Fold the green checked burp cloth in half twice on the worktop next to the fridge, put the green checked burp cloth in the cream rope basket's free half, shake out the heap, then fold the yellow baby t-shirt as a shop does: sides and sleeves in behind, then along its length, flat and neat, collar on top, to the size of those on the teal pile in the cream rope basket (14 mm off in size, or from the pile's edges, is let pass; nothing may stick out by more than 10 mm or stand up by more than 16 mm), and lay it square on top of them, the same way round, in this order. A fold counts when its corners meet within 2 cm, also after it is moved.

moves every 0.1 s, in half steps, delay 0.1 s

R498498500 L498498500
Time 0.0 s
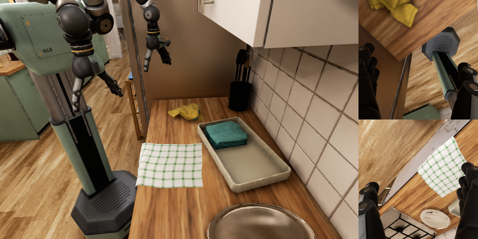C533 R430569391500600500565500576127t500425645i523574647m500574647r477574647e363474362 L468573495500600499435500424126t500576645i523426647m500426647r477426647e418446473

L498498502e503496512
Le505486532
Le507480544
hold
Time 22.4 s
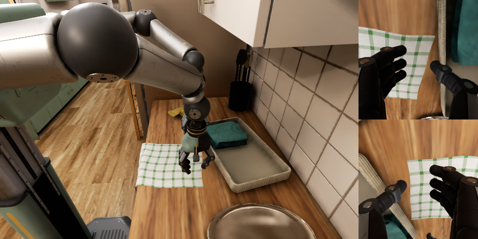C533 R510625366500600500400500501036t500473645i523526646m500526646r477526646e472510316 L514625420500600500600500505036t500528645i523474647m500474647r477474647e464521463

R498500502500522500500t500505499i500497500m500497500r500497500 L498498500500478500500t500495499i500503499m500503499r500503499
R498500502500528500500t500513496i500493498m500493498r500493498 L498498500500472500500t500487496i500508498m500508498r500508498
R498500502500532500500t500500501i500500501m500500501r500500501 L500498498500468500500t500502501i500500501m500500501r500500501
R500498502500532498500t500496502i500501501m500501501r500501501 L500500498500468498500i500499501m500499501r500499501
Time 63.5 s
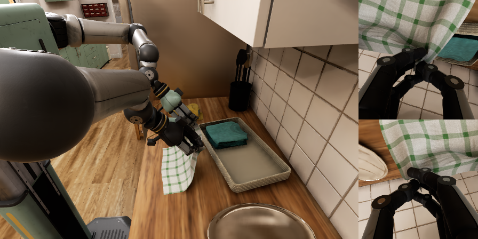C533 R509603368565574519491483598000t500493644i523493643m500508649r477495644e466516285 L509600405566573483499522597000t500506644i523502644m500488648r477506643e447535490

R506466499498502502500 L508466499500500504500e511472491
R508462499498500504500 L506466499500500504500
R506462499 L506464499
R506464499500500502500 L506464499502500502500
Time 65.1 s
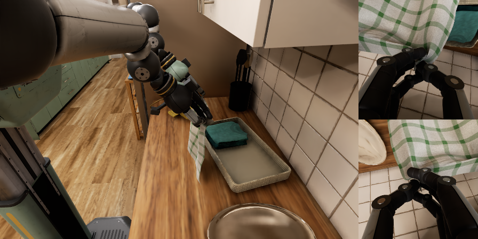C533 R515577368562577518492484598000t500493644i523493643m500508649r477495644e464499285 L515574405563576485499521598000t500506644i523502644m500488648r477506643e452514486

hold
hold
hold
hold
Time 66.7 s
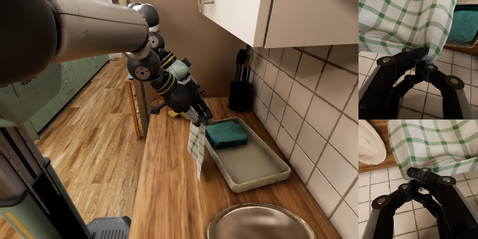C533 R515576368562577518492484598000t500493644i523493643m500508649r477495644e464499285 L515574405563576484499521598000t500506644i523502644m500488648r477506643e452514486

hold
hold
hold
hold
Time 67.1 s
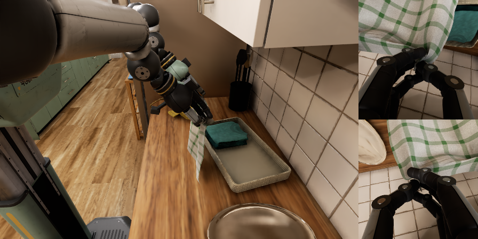C533 R515576368562577518492484598000t500493644i523493643m500508649r477495644e464499285 L515574405563576484499521598000t500506644i523502644m500488648r477506643e452514486

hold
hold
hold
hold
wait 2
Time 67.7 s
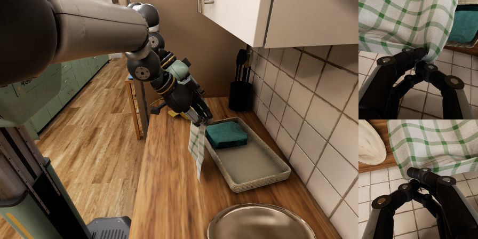C533 R515576368562577518492484598000t500493644i523493643m500508649r477495644e464499285 L515574405563576484499521598000t500506644i523502644m500488648r477506643e452514486

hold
R496500498 L496500500500500502500
R494504499500500502500 L494504501
R492510499 L492508501500500502500
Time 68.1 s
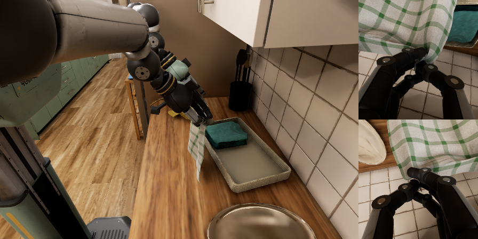C533 R515577368562577518492484598000t500493644i523493643m500508649r477495644e464499285 L515574405563576484499521598000t500506644i523502644m500488648r477506643e452514486

R490514499500500502500 L488512501500500504500
R486518500498500504500 L486516500501500506500e504498496
R482518500498500504500 L484518500503500506500e503490494
R480516498499500506500 L480516498503500506500e503486494
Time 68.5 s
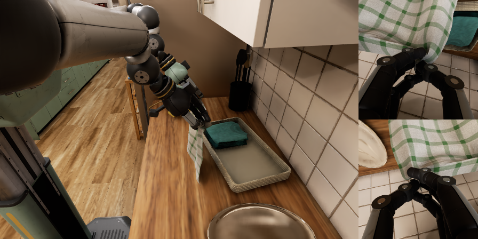C533 R513580368560578518493484598000t500493644i523493643m500508649r477495644e464501285 L513577405560578485498521598000t500506644i523502644m500488648r477506643e452515486

R476516499499500506500 L476516499501500506500e504494496
R474516499499500506500 L472516499501500506500e502498498
R472516499497500506500 L470516499503500508500
R472514497497500508500 L472514499503500508500e503490494
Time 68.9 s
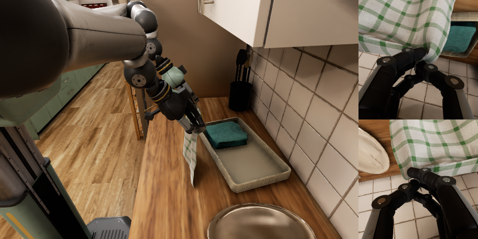C533 R509584368556581517493484599000t500493644i523493643m500508649r477495644e465502286 L508581405557581486497519598000t500506644i523502644m500488648r477506643e452513485

R472514497497500508500 L474514499501500508500e503482492
R474516499499500506500 L474516499501500508500e502488496
R476518499499500506500 L476516499503500508500
R478518498497500508500 L476516499503500508500
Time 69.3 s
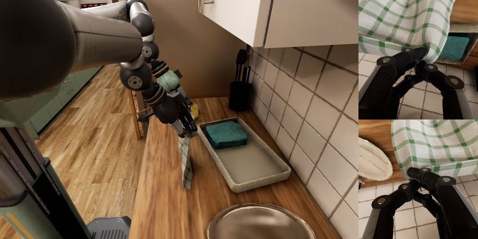C533 R503587368552584515494486599000t500493644i523493643m500508649r477495644e465503287 L503585405552584487496518598000t500506644i523502644m500488648r477506643e452510484

R478518498497500508500 L476518499503500508500
R478518500499502506500 L478520498503500506500e504498496
R476520499499502506500 L478520500501500506500e501484494
R476520499497500508500 L478518498501500508500e503486492
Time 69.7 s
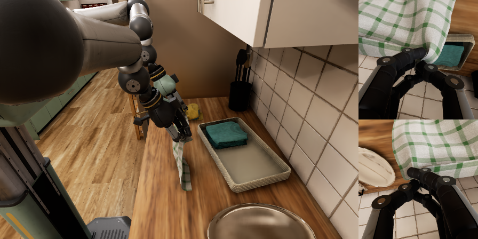C533 R499592368547587514495487599000t500493644i523493643m500508649r477495644e466504289 L498590405547587488495516599000t500506644i523502644m500488648r477506643e453510483

R478520498497500508500 L476518499503500508500e507500489
R480518498499500506500 L478518498503500508500
R480520498499500506500 L478520498501500508500
R480520500497500506500 L480520500501500508500
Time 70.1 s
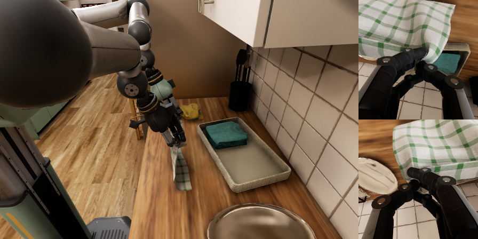C533 R494597367542590512496488599000t500493644i523493643m500508649r477495644e467506290 L494594404542590489494514599000t500506644i523502644m500488648r477506643e454509481

R478520500497500508500 L478520500503500508500
R478518498499500508500 L478520500503500508500
R480518498499500506500 L478520498503500508500
R480520498497500506500 L477518496503500508500
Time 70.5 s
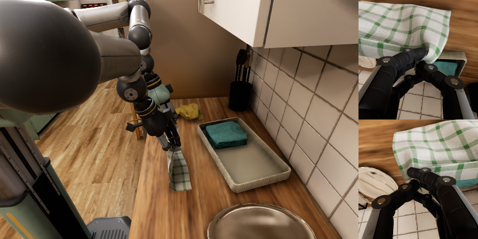C533 R490601368538592511496490599000t500493644i523493643m500508649r477495644e468509292 L490598405538592491493513599000t500506644i523502644m500488648r477506643e455511480

R478520498497500508500 L478518498503500508500
R478518498499500508500 L480520500501500508500
R480518498499500508500e503508508 L480520498501500508500
R480520498497500508500e503506508 L478518498503500508500
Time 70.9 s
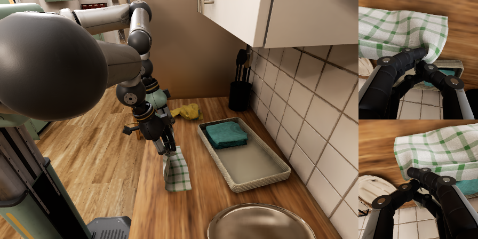C533 R486606367532594509497491600000t500493644i523493643m500509649r477495644e469511293 L485604404531595492493511599000t500506644i523502644m500488648r477506643e456514479

R480520500497500508500 L478518498503500508500
R480520498499500508500 L478520498501500508500
R480518498499500506500 L480518500501500508500
R480518498497500506500 L480518500503500508500
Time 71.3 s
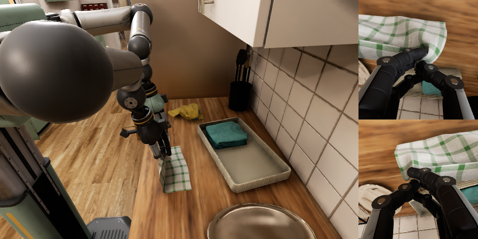C533 R482611367526596508497493600000t500493644i523493643m500509649r477495644e469513294 L481608404526596493492509599000t500506644i523502644m500488648r477506643e457516477

R480518500497500508500 L480520498503500508500
R480520500497500508500 L480520498503500508500
R480520498497500508500 L480520500503500508500
R482518498499500506500 L480516500503500508500
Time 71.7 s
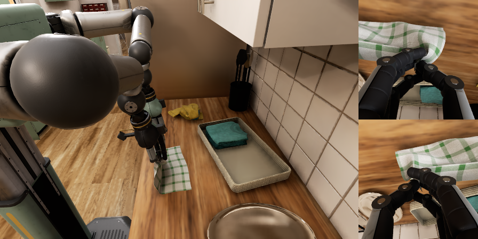C533 R477615367520598506498495600000t500493644i523493643m500509649r477495644e470516296 L477613404520598495491507599000t500506644i523502644m500488648r477506643e458519476

R484516498499500506500 L482516498501500506500
R484514500499500506500 L484514498501500506500e506504495
R488510499498500504500 L488510499
R492506499 L492506501500500504500
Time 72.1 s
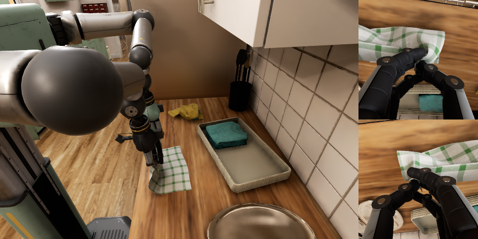C533 R474619367515599505498496600000t500493644i523493643m500509649r477495644e470519297 L473617404515599496491505599000t500506644i523502644m500488648r477506643e459521474

R494504499500500502500 L494504501
L496500500
hold
hold
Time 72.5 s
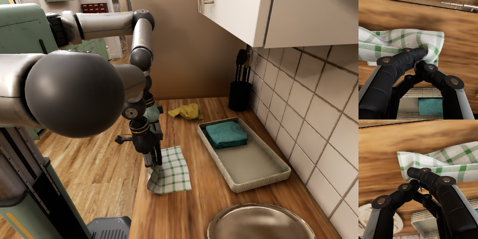C533 R473620367513599504498496600000t500493644i523493643m500509649r477495644e470520297 L472618404513599496491505599000t500506644i523502644m500488648r477506643e459521474

hold
R496500498 L494500499
R494504499498498500500 L492504497
R490510499498498502500 L486508498502498502500
R490512497498496502500 L482512498502496502500
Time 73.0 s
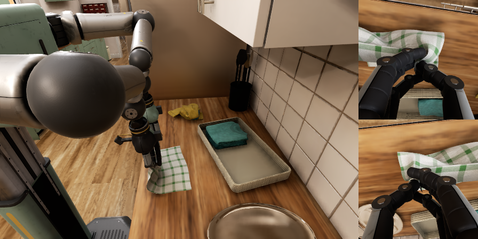C533 R472621367513599504497497600000t500493644i523493643m500509649r477495644e471520298 L471619404513599496491505599000t500506644i523502644m500488648r477506643e459521474

R490516497498496502500 L477514496500496502500
R490518497498496502500 L475516495500496502500
R490518497500494504500 L477518494500496504500
R490518497500494504500 L479516496502494504500
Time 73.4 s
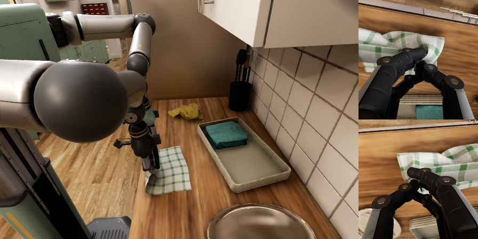C533 R470625367511599503494498600000t500493644i523493643m500509649r477495644e471523299 L467623403511599497487504599000t500506644i523502644m500488648r477506643e460524472

R492516497498494504500 L482514498502494504500
R494514499498494502500 L484514498500496504500
R494512499498494502500e501500508 L488512499500496502500e503500492
R494510499498494504500 L490510499500494502500e505492489
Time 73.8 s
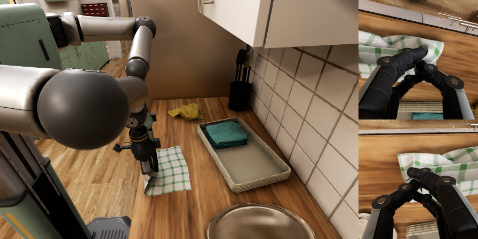C533 R469629366508600503489498599000t500493644i523493643m500509649r477495644e471525299 L464626403508600498484503599000t500506644i523502644m500488648r477506643e461527471

R496506498498494504500 L492506499500494504500e505490487
R498504498498494504500 L494506499502494504500e507490489
R498502500498494504500 L496504498502494504500
R500500500498494504500 L496502498500496504500
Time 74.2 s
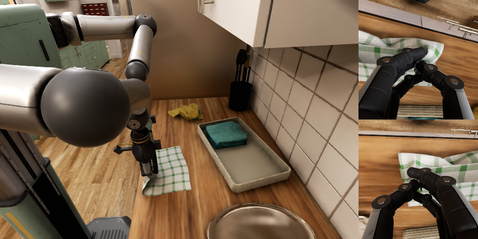C533 R469631366504600502485499599000t500493644i523493643m500509649r477495644e471525300 L462628402506600500479502598000t500505644i523502644m500488648r477506643e462525468

R502498500498496502500 L498500500500496502500
R506496501498498502500 L500500502500496502500
R512492503 L504496502500498504500
R519488504498500502500 L510492503
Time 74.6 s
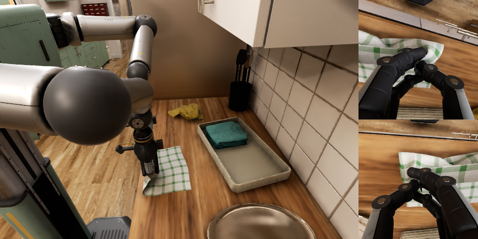C533 R470630367502600501482499598000t500493644i523493643m500509649r477495644e471525300 L463628402503600500476501597000t500505644i523502644m500488648r477506643e462525468

R521488504 L519490504500500502500
R523490504 L523488504500500502500
R525494503498500502500 L526488503500500502500
R523496504 L525492503500500504500
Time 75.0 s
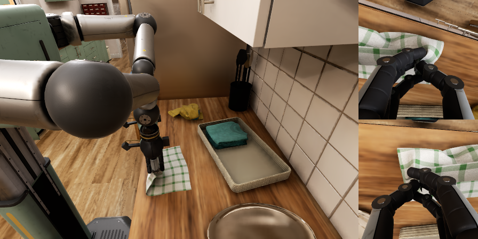C533 R475628368501600500482500598000t500493644i523493643m500509649r477495644e471524302 L467626403502600500476500597000t500505644i523502644m500488648r477506643e462524468

R523500504 L525496505
R523502504 L523500504
R523504504 L523504504
R521506504 L523506504
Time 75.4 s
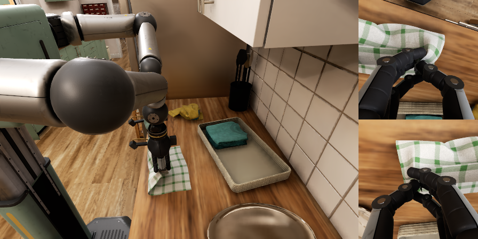C533 R481629369500600499482500598000t500493644i523493643m500509649r477495644e472523304 L473626404500600500476500597000t500505644i523502644m500488648r477506643e462523469

R521508504 L523508506
R523508504 L523508506
R521508504 L521508504e503502492
R518510502 L521510504e503500492
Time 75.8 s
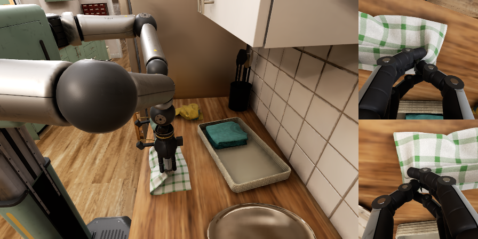C533 R486631369500600499482501598000t500493644i523493643m500509649r477495644e472525306 L478628405500600500476500597000t500505644i523502644m500488648r477506643e462524468

R518512502 L521512504
R516514502 L519514504
R516514502 L518514502
R516516502 L516516502e501520494
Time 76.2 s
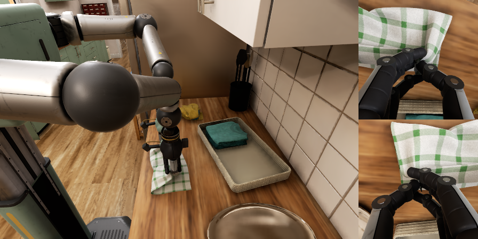C533 R490634370500600499482501598000t500493644i523493643m500509649r477495644e472526308 L483631406500600500476500597000t500505644i523502644m500488648r477506643e462525467

R516516502 L514518502e500522496
R514518502 L514518502
R512518503 L514518502
R512520501 L512520503
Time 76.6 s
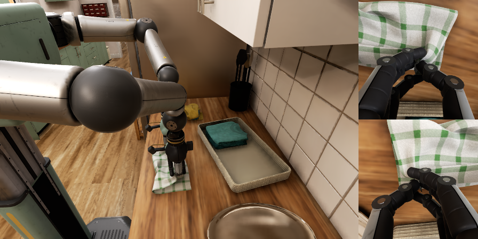C533 R494638371500600499482501598000t500493644i523493643m500509649r477495644e472528311 L487635407500600500476500597000t500505644i523502644m500488648r477506643e462528466

R512518503 L512520501
R510518503 L510520501
R508518501 L510520503
R508518499 L508518501
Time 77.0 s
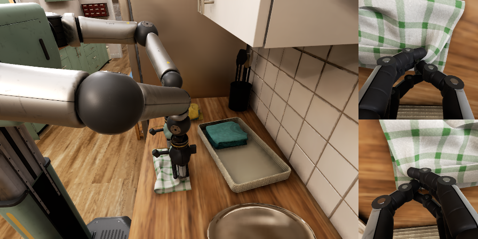C533 R497642371500600499482501598000t500493644i523493643m500509649r477495644e472531313 L490640407500600500476500597000t500505644i523502644m500488648r477506643e463531464

R506514499 L506514499
R504512500 L504512500
R500508500502500500500 L500508500
R500504500 L500504500
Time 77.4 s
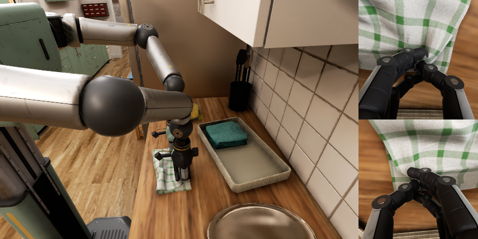C533 R498646372500600499482501598000t500493644i523493643m500509649r477495644e472534315 L492644408500600500476500597000t500505644i523502644m500488648r477506643e463533463

hold
R498500498
hold
hold
R498494498 L498496500
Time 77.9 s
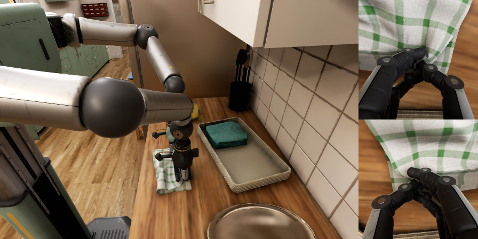C533 R498646372500600500482500598000t500493644i523493643m500509649r477495644e471534315 L492644408500600500476500597000t500505644i523502644m500488648r477506643e463534463

R496490498 L496490498
R494486499 L494484499
R494480497 L492480499
R492474497e504478500 L490474499
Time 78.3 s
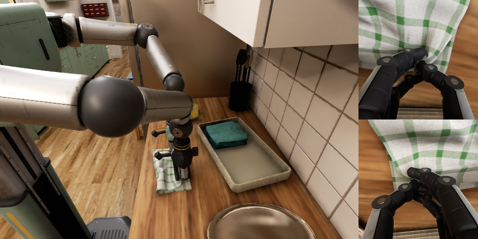C533 R498644372500600500482500598000t500493644i523493643m500509649r477495644e472533314 L492642408500600500476500597000t500505644i523502644m500488648r477506643e463533463

R490468497e504478496 L490470499
R486466498e503482494 L488468499
R483468496 L484468498
R483468496 L481468496
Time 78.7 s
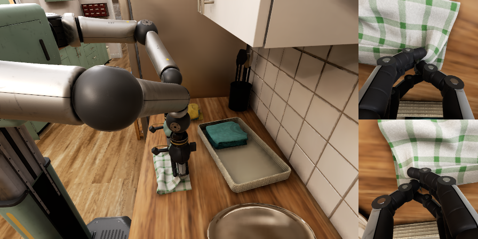C533 R496638371500600500482500598000t500493644i523493643m500509649r477495644e472529312 L490636408500600500476500597000t500505644i523502644m500488648r477506643e462530466

R483468496 L483468496e499478506
R481470496 L482470498
R479474494 L482474498
R479476494 L479476496
